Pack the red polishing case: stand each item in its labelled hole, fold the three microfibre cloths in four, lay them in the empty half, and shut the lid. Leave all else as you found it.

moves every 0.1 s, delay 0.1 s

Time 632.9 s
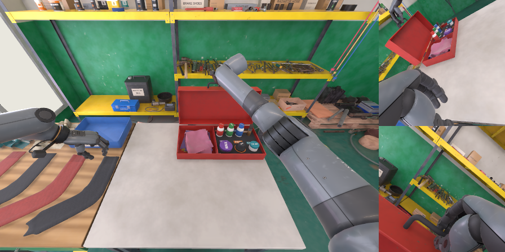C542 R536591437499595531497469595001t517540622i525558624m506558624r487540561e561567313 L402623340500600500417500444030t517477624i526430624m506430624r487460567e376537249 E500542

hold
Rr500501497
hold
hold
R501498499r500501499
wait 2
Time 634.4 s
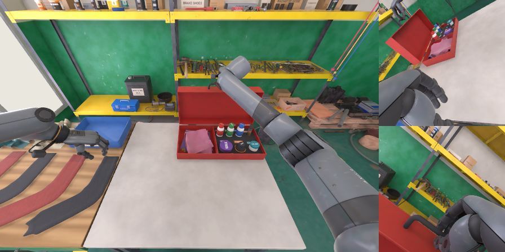C542 R537588426499592539497461592002t517539622i525558624m506557624r487542557e576577308 L402623340500600500417500444030t517477624i526430624m506430624r487460567e376537249 E500542

R501496474504500500500
R501497474504500500500
R501496473505500500500
R501497473505500500500
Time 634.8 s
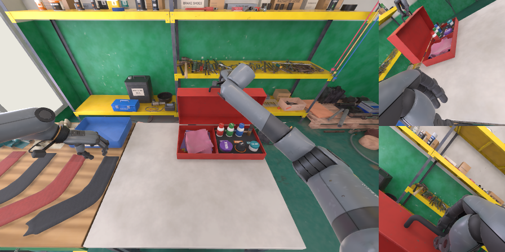C542 R537587416498590544497456590002t517539622i524558624m506557624r487542557e585585301 L402623340500600500417500444030t517477624i526430624m506430624r487460567e376537249 E500542

R501499474504500500500
R501500474504500500500
R501502474505500500500e515511482
R502503474505500500500t501511496r500501499
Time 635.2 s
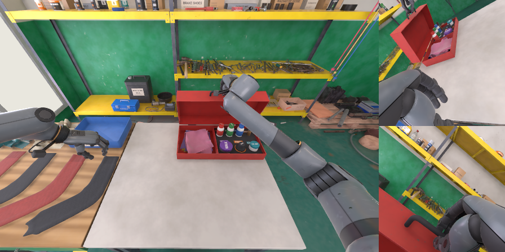C542 R537589405498586551497449586002t517539623i524558624m506557624r487542557e592592293 L402623340500600500417500444030t517477624i526430624m506430624r487460567e376537249 E500542

R502504474504500500500
R501506475504500500500
R501507475505500500500
R501508475505500500500
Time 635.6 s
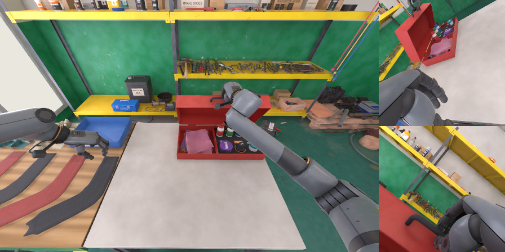C542 R538592395498582557497443582001t518539622i524558624m506557624r486543556e597598284 L402624340500600500417500444030t517477624i526430624m506430624r487460567e376537249 E500542

R501509475504500500500t500510497
R501510476504500500500e508511479
R501511477505500499500e508510478
R501513477504500500500e505511477
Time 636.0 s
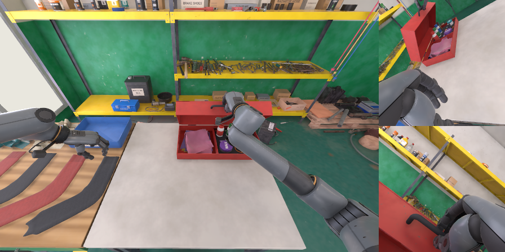C542 R538596385498578563497437578001t518540623i524558624m506557624r486543556e600603274 L402623340500600500417500444030t517477624i526430624m506430624r487460567e376537249 E500542

R501514478504500500500m500494497e503512476
R501515478505500500500e502512476
R501516479505500500500e502512475
R501517480504500500500e500511475
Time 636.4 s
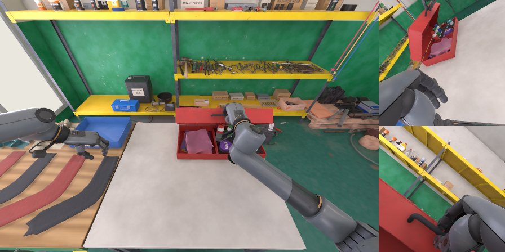C542 R538604375497572569497431572000t518540623i524557624m506556624r486543556e601609264 L402623340500600500417500444030t517477624i526430624m506430624r487460567e376537249 E500542

R501517482504500500500e499510476
R501516484504500500500e498509478
R501514487503500500500e498507482
R502511490502500500500
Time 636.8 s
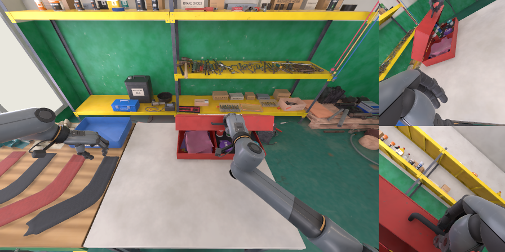C542 R539609370497569573497427569000t518541622i524557624m506556624r486543556e601613254 L402623340500600500417500444030t517477624i526430624m506430624r487460567e376537249 E500542

R502508493t499508497m500496498
R501505496
R501502498
R501501499500500500500
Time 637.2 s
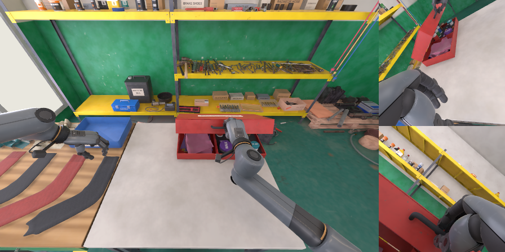C542 R539612368497568573497427568000t518541622i524557624m506556624r486543556e601614252 L402624340500600500417500444030t517477624i526430624m506430624r487460567e376537249 E500542

hold
hold
R501500497
R501501495
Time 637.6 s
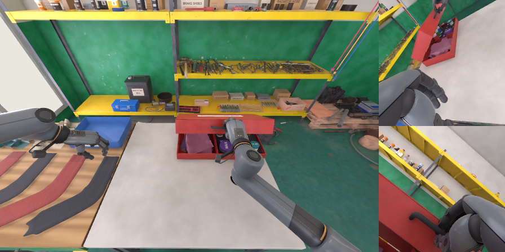C542 R539612368497568574497426568000t518541622i524557624m506556624r486543556e601614251 L402624340500600500417500444030t517477624i526430624m506430624r487460567e376537249 E500542

R501503494501500500500
R501505492502500500500
R501509490503500501500
R501511489503500500500
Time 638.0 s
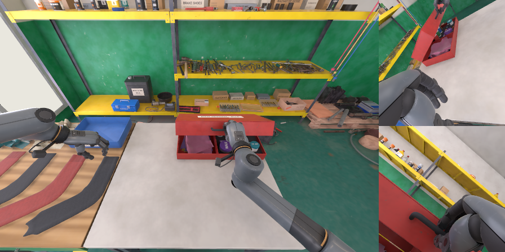C542 R539615366497566575498425566000t518541622i524557624m506556624r486543556e600615247 L402624340500600500417500444030t517477624i526430624m506430624r487460567e376537249 E500542

R501513489503500500500t498507497m500495498
R501515489503500500500e497503486
R502516489503500500500e498503486
R502516490503500500500e497503487
